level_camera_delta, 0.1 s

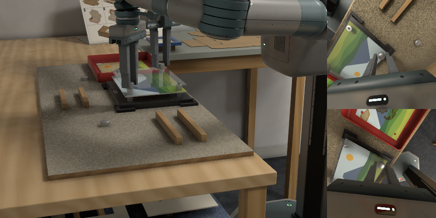R -13 366 1606, 0 100 0, 81 0 58, 32. L -100 367 1371, 0 100 0, -43 0 -90, 32. Base. Camera 452, 0 31 95, 100 1 0

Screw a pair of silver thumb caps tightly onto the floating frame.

R501501500500458500500 L500500500500458500500 B500500500
